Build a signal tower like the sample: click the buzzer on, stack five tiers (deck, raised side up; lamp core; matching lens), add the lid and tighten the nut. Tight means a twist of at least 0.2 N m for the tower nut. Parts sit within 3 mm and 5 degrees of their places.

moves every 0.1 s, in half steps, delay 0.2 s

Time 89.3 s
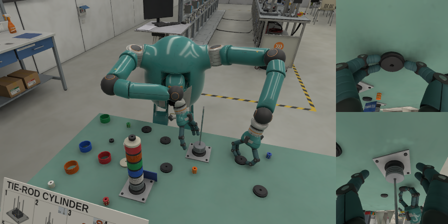C532 R522664454533592480553500585098t500441646i512556647m488556647e429607480 L586681435476596487550501413048t500534631i512471630m488468632e624582500

R373502455500528496500t500507499i500489496m500489496e401492546 Lt500495499i500501500m500504498
R373504453498528498500t500508500i500492497m500492497e411490550 Lt500496497
R373504453498528498500t500508500i500495496m500495496e419488552 Li500503500
R373500451498528496500t500508497e429486554 Lt500497497i500504499m500502499
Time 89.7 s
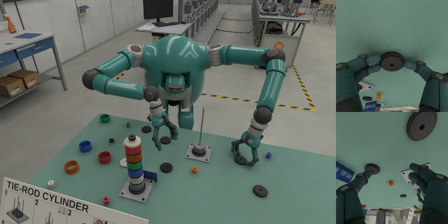C532 R498664446531591474567499574079t500448645i512544645m488544645e412606487 L586681435476596487550501413046t500533633i512471631m488470631e624582500

R373502451498528496500t500500499i500498499m500498499e439488551 Li500505499
R373500451498528498500t500501501i500496499m500496499e447486549 Lt500496498m500502499
R375504451498528498500t500502500i500499500m500499500e457490543 Li500506498
R377500447496528498500t500509500i500497500m500497500e465490539 Lt500495498m500503499
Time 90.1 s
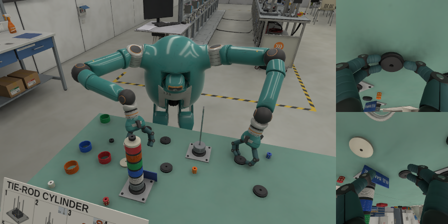C532 R467664434526590465583498556069t500453645i512540642m488539642e393602501 L586681435476596487550501413044t500532630i512471631m488472630e624582500

R377504447498528498500t500512498i500495499m500495499e475494531 L500498500t500494498
R377500445498528496500t500512498i500493499m500493499e482496522 Li500507498
R377502443498528496500e486500518
R377502441496528498500t500493498i500506501m500506501 L500498500t500493497i500508498m500504499
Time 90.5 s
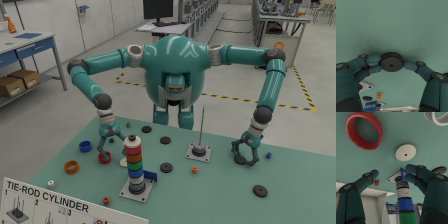C532 R440664422520589459593496538052t500465643i512535641m488534641e388601508 L586681435476596487550501413044t500532630i512471631m488472630e624582500

R379502443498528498500t500491498
R379500441498528498500 L500494500
R381502443496528498500i500503500m500503500 L500494500
R385504444496530498500 L500484500
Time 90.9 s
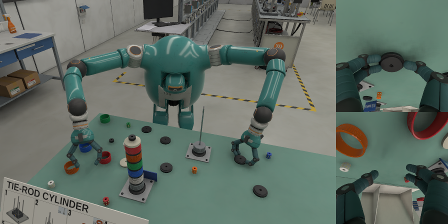C532 R413665409514588454598494518063t500460641i512539642m488539642e388603508 L586680435476596487550501413044t500532630i512471631m488472630e624582500

R391510446496530498500 L500466500
R411518456498526498500 L494440502
R445530473498520500500 L478410506
R474532487498512500500 L462390513502500500500e496442522
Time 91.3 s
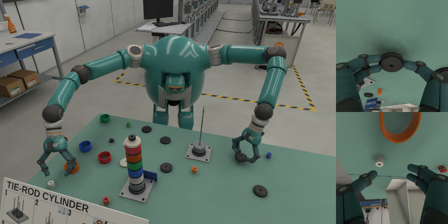C532 R392666398507587451600492499064t500459641i512540642m488540642e392606503 L585675435476596487550501413044t500532630i512471631m488472630e625580502

R492520496 L446384517
L438384519
L436384519
L436384519502500500500
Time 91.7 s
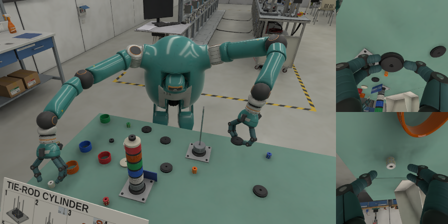C532 R386671396504586450599491492065t500459641i512540642m488540642e398611498 L576651438476596487550501413044t500532630i512471631m488472630e625569507

L434384519e472448509
L434384519e466446507
L434384519502500500500e470462501
L434388521e470470497
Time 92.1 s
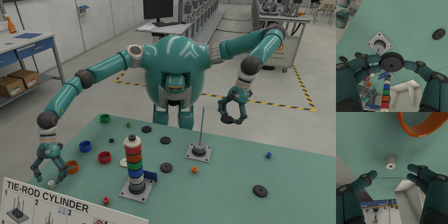C532 R386671396504586450599491492065t500459641i512540642m488540642e397610498 L561622443476596487550501414044t500532630i512471631m488472630e619555510

L432398521502500500500e462466495
L432418519e462474489
L440456517e470488485
L458486513e480496486
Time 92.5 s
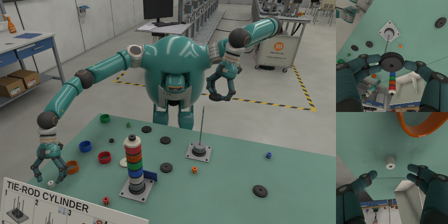C532 R387671396504586450599491492065t500459641i512540642m488540642e397610498 L548602448476596488550502414044t500532630i512471631m488472630e614550510

L480498506
L496500502500500500500
hold
hold
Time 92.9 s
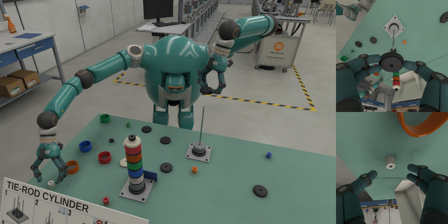C532 R387671396504586450599491492065t500459641i512540642m488540642e397610498 L540599450476597489550502414044t500532630i512471631m488472630e609548508

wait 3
L498518496
L494540494
L494556492i500508496
L494560492
L494550494
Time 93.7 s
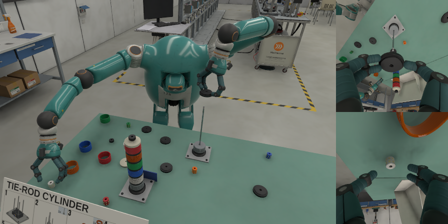C532 R387671396504586450599491492065t500459641i512540642m488540642e397610498 L540603449476597489550502414044t500532630i512471631m488472630e609549506

L496536496
L498520500
hold
hold
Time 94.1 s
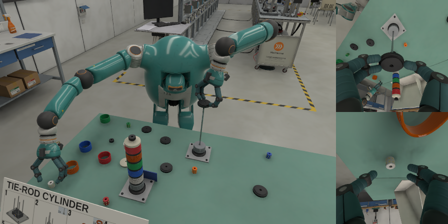C532 R387671396504586450599491492065t500459641i512540642m488540642e397610498 L539614448476597489550502414044t500532630i512471631m488472630e609552504

hold
L502502500
L502506500
L500510500
L500510500
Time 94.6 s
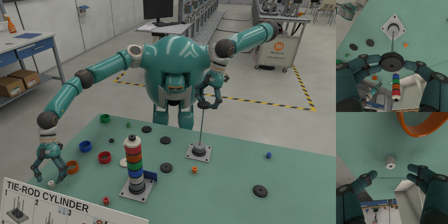C532 R387671396504586450599491492065t500459641i512540642m488540642e397610498 L539615448476597489550502414044t500532630i512471631m488472630e609553504

L500506500
hold
hold
L500526500
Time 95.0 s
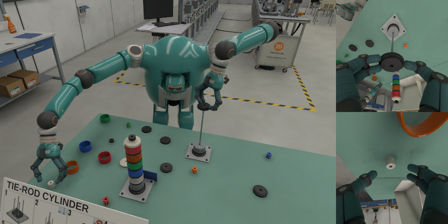C532 R387671396504586450599491492065t500459641i512540642m488540642e397610498 L539616448476597489550502414044t500532630i512471631m488472630e610553503

L500556500e502512492
L500582498e498520484
L500596498e498526480
L500604500
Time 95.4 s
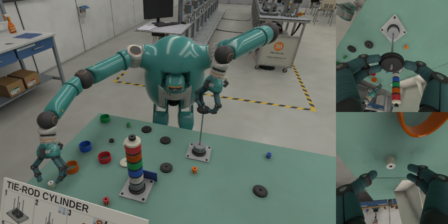C532 R387671396504586450599491492065t500459641i512540642m488540642e397610498 L539622448476597489550502414044t500532630i512471630m488472630e610555502

L500604500
L500606498
L498602498
L498588498
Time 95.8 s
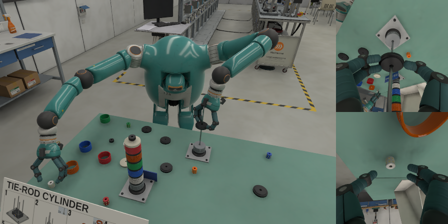C532 R387671396504586450599491492065t500459641i512540642m488540642e397610498 L539647448476597489550502414044t500532630i512471630m488472630e608564496

L500572500
L500550500e488516486
L500532500
L500516498
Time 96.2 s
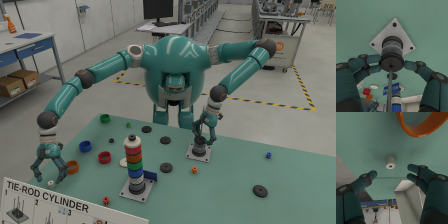C532 R387671396504586450599491492065t500459641i512540642m488540642e397610498 L539665448476596489550503414044t500532630i512471630m488472630e606571491

hold
hold
hold
R500510498t500504495i500492489m500492489
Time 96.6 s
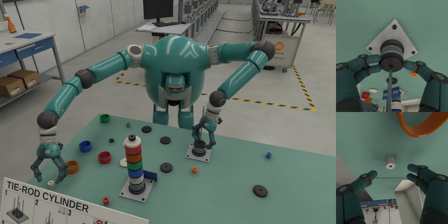C532 R387671396504586450599491492065t500459641i512540642m488540642e397610498 L539668448476596489550502414044t500532630i512471630m488471630e605571490

R500520498t500511488i500488488m500488488
R500522498t500510490i500489491m500489491
R500518500t500507494i500490497m500490497
R502516500t500503498i500494499m500494499
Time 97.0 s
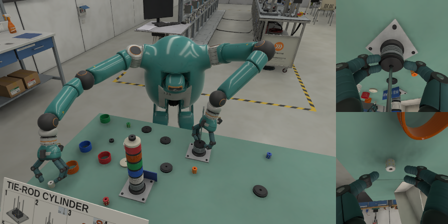C532 R386674396504586450599491492044t500468631i512529631m488529631e399612498 L539668448476596489550502414044t500532630i512471630m488471630e605571490

R500514500t500503499i500494499m500494499
R500514498t500505500
R500512498i500500499m500500499
R500510500t500506499i500499499m500499499
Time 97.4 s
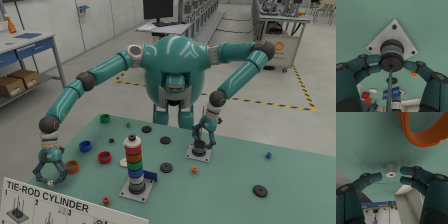C532 R387678396504586450599491492032t500473629i512522630m488522630e399614497 L539668448476596489550502414044t500532630i512471630m488471630e605571490

R500508500t500499500i500500501m500500501
R500506500t500501499i500497500m500497500
R500506500t500500501i500500501m500500501
Rt500503499i500498499m500498499
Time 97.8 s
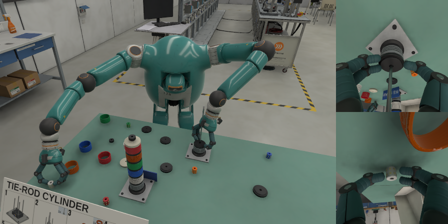C532 R387679396504586450599491492029t500476629i512522630m488522630e400615497 L539668448476596489550502414044t500532630i512471630m488471630e605571490

Rt500501500i500501500m500501500
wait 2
R500502498t500504501i500496501m500496501 L498500500t500497499i500504499m500502500
R500504498 L498498500t500499500i500501500m500501500
Rt500504500i500495500m500495500 Lt500502500i500498500m500498500
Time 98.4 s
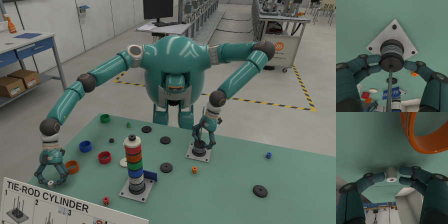C532 R387680396504586450599491492027t500478629i512521630m488521630e400615497 L539668448476596489550502414044t500532630i512471630m488471630e605571490

Rt500503500i500495500m500495500 L502496500t500503500i500497501m500497500
Rt500503500i500495500m500495500 L512486506t500505503i500495504m500495503
Rt500498500i500495500m500500499 L526474515t500504505i500495505m500495505
Ri500495500 L557474527t500502504
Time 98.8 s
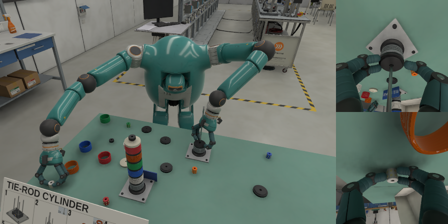C532 R387680395504586450599491492018t500482630i512516631m488517631e400615497 L539668448476596489550502414047t500533630i512469631m488470630e605571490

Rt500501499i500499499m500497499 L585482534
Rt500506497i500498498m500495498 L606492520500500506500m500499501
Rt500508496i500498497m500494498 L618498499498500510500
R500498500t500506497i500497498 L624504485498500512500
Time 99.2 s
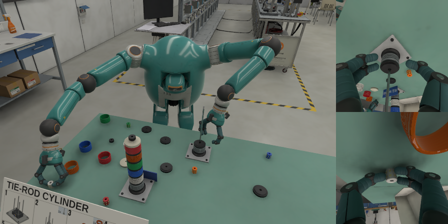C532 R387680395504586450599491492017t500480630i512512631m488516630e400615497 L550663453476596488550502414055t500537634i512464635m488465635e616569499

R500494500t500506498i500496498 L624506479496500512500e559526565
R500476500500498502500m500494498 L624508477496500512500e545522555
R506456502500494500500 L624506475496500512500
R530434509500488500500t500506497i500495498 L625506473496500512500
